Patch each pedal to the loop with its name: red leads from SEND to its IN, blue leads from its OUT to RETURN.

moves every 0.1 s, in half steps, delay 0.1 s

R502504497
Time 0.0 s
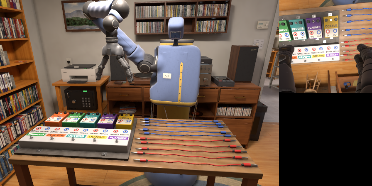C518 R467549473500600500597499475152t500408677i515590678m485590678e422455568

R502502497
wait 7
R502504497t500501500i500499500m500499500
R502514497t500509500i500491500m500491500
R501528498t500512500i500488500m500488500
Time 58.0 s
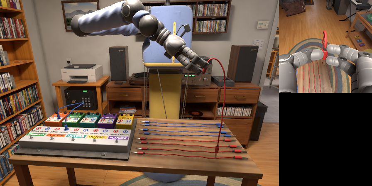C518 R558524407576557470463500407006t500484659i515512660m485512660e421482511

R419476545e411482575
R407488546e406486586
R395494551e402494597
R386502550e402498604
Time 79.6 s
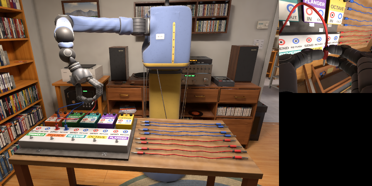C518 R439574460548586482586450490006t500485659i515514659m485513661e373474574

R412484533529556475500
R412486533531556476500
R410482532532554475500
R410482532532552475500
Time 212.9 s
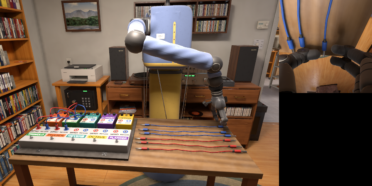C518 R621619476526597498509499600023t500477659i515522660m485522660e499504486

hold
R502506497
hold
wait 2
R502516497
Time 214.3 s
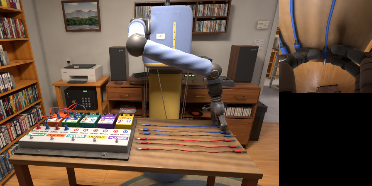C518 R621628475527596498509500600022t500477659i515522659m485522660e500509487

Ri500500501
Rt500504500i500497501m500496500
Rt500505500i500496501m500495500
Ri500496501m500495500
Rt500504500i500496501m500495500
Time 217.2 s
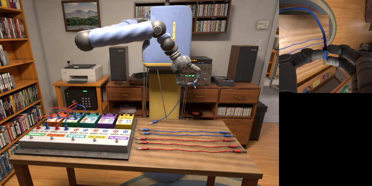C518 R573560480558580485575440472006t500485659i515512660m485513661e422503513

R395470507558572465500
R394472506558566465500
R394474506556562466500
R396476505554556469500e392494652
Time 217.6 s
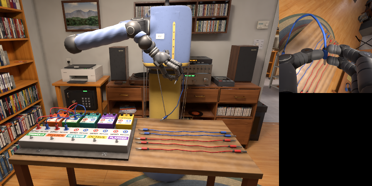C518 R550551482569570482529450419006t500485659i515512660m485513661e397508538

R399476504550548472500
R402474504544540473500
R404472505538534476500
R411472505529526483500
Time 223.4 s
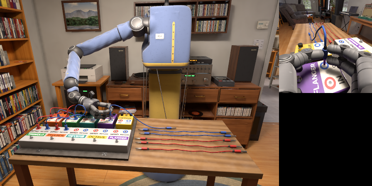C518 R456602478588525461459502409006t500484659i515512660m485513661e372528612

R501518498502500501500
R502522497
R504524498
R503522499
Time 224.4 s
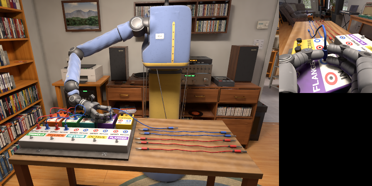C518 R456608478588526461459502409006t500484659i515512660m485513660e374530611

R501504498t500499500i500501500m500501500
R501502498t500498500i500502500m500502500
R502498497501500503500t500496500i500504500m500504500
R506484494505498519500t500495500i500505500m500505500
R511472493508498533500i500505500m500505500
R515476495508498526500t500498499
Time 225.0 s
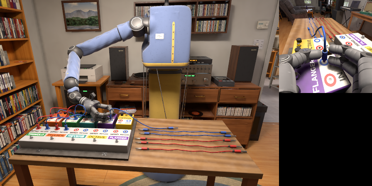C518 R457606478587531462459501409013t500481659i515516660m485517660e373528610

R515488495
hold
hold
hold
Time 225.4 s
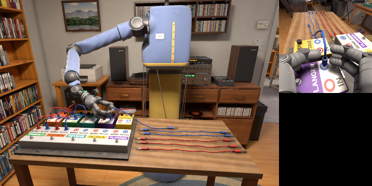C518 R459603478583542464460500408018t500479659i515519660m485520661e371524609

Rt500506500i500495500m500494499
hold
Rt500506500i500495500
Rt500504500i500495500m500495500
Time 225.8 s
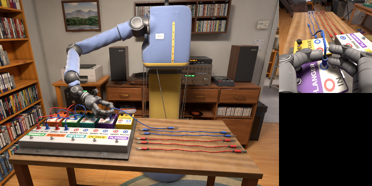C518 R459603478583542464460500408009t500484659i515515660m485515660e371524609

Rt500503500i500495500m500501500
Rt500498500i500495500m500501500
Ri500495500
Ri500495500
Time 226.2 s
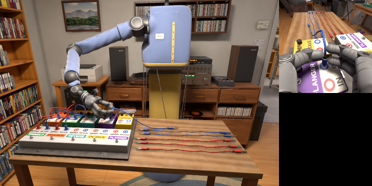C518 R459603478583542464460500408006t500485659i515510660m485516660e371524609

Ri500495500
Ri500495500
Rt500508496i500495497m500494497
Rt500516491i500490493m500487494
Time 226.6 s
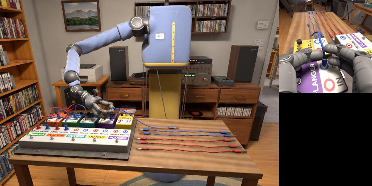C518 R459603477583542464460500408005t500483659i515505661m485515660e371524609

Rt500521487i500486490m500483491
Ri500486491
hold
R503504499t500517489
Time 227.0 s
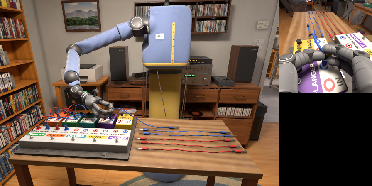C518 R459603477583542464460500408000t500489657i515501658m485514659e371524609

R503506499m500483491
R503508499
R504514500
R505520503
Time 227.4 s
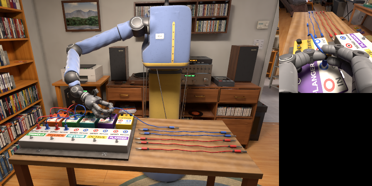C518 R459603477583542463460499408000t500489656i515500657m485514659e371524609

R505526503
R505532503
R506532501
R506530501
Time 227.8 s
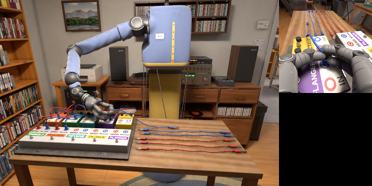C518 R459606478583542463460499408000t500490656i515500657m485515659e372525608

R506530501
R506530501
hold
hold
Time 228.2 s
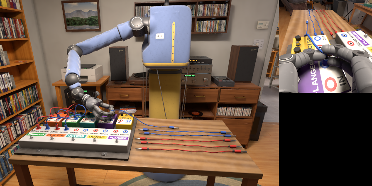C518 R459607478583542463460498408000t500490656i515499656m485515659e372526608

hold
R506520501i500491495m500482492
R506514501t500510494i500498498m500487495
R504510500t500497500i500512503m500498499
R503504502t500488503i500518504m500505501
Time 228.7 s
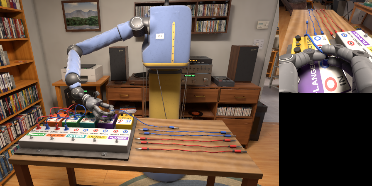C518 R459607478582543463460499408000t500490656i515499656m485515659e372525608

R494496506t500487503i500523504m500506501
R483488509501500498500t500489502i500518502m500506501
R472472511495496504500t500496501i500508501
R470458510488492509500i500501500m500501500
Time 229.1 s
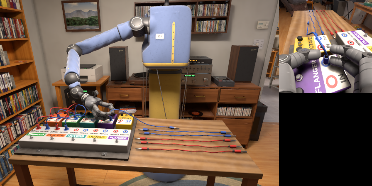C518 R458606479583542464460500408018t500479658i515518659m485520660e371524610

R481442505478486517500t500501500i500498500
R490428501471478525500
R494412499463472531500
R500410500458468535500
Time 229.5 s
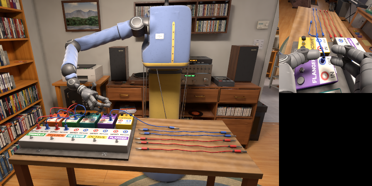C518 R452592481581547465471481406023t500477659i515522660m485522660e368514613

R519424500458464535500
R544448496460462535500e493464496
R575478492461462533500
R597498491460460535500
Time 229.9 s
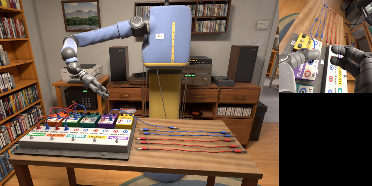C518 R456576482575558469503449414022t500477659i515521660m485522660e367506611

R607510492461458533500
R612510493463456534500
R612510493463454534500
R612508493464452532500
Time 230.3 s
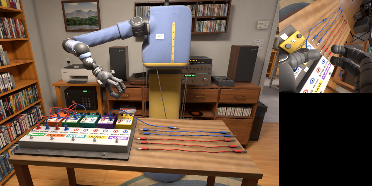C518 R478577480569568473542433439022t500477659i515521660m485522660e370513596

R610510492467450531500e529514422
R613510491467448531500e534510413
R613510491468448530500
R612512493471448529500
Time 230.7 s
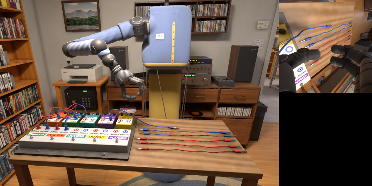C518 R501578479560577478574436479022t500477659i515521660m485522660e379518573

R610510492471448529500
R612510493474444528500
R607516492476444528500
R598522492477444526500e570484407
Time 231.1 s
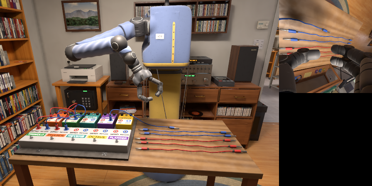C518 R525580478551584483585453524022t500477659i515521660m485522660e395522547

R583538494478442524500e555460421
R564556494478440524500e550468437
R543576495481440524500e545496457
R527590498483442520500e536514475
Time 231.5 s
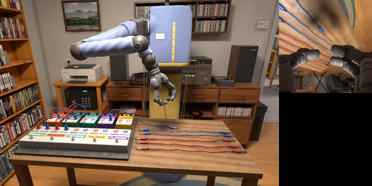C518 R542588476541591488572476566022t500477659i515521660m485522660e412517525

R518596497486444520500
R514596497487444518500
R511586497491452515500
R508572498492460514500
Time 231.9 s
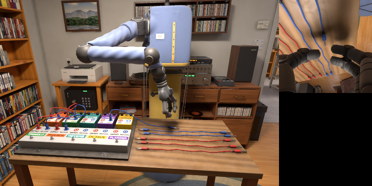C518 R546605476532595493544491589022t500477659i515521660m485522660e423522518

R507550497494472510500
R505532496497482505500
R504518498499490502500
hold
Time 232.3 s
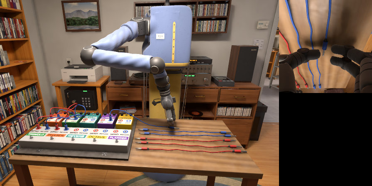C518 R548619476525597497517499598022t500477659i515521660m485522660e429525515

hold
hold
R502514497500508500500
R502524497500514500500
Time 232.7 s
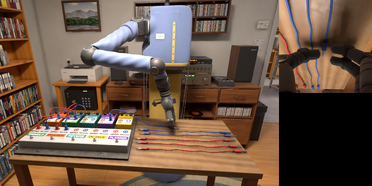C518 R548620476525597497516499599022t500477659i515521660m485522660e429525515

R502532497498516499500
R502534497498516499500
R502534497498512499500
R502528497
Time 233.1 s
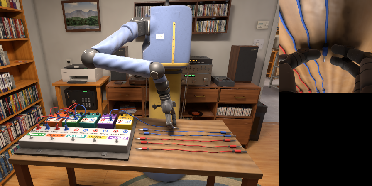C518 R548626476525597493528500596022t500477659i515521660m485522660e429529516

R501518498
hold
Ri500501502
hold
Rt500504500i500498502m500496500
Rt500505500i500497502m500495500
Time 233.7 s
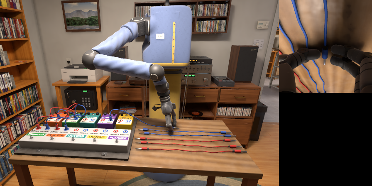C518 R548628476525597492529500596022t500477659i515521659m485522660e430531517

Rm500495500
Rt500504500i500496501m500495500
Ri500496501m500495500
Rt500503500m500495500
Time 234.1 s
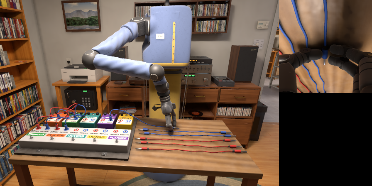C518 R548628476525597492529500596012t500482659i515518659m485517660e430531517

Rt500500499i500497502m500495500
Rt500498500i500497502m500500499
Rt500502498i500500501m500498498
Rt500509495i500497498m500495496
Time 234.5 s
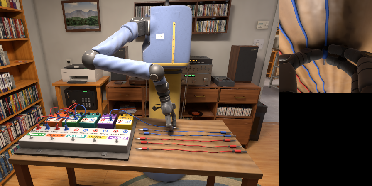C518 R548628476525597492529500596008t500483659i515514659m485513660e429531517

Rt500514492i500493496m500490495
Rt500514492i500491495m500488494
R501504498i500491496m500487494
R501490498
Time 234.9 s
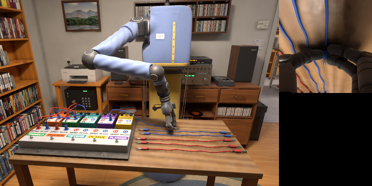C518 R548628476525596492529500596007t500484658i515513658m485514660e429531517

R501472498502502501500t500514492
R499460497504512498500t500511494i500494497m500489495e474472505
R498456496506524494500t500510495m500490495
R496450495508540491500
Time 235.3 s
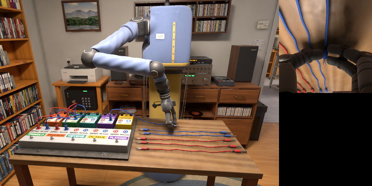C518 R548622476525596492532499595006t500485659i515513659m485513660e428528517

R495444492511552486500
R492442493515558483500t500511493m500489494
R491440492516560482500t500512492i500492496m500488493
R491438492518562483500t500514491i500491495m500486492
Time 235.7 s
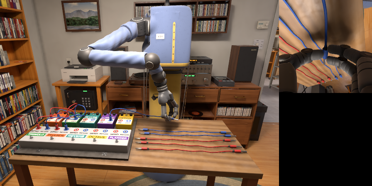C518 R546610475531594489563488577006t500485659i515513659m485513660e422526520

R492438493519562481500
R494438491520562479500t500515491i500490495m500485492e447486541
R491440492522562478500e447484541
R487444490525560478500
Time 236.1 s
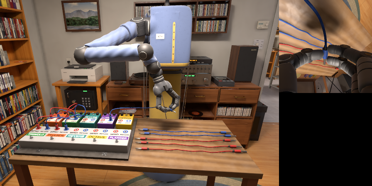C518 R544595474539591485587469538006t500485659i515513659m485513660e415524525

R486448489525560478500
R476460481525558478500
R466474475526558476500
R456486469527558474500
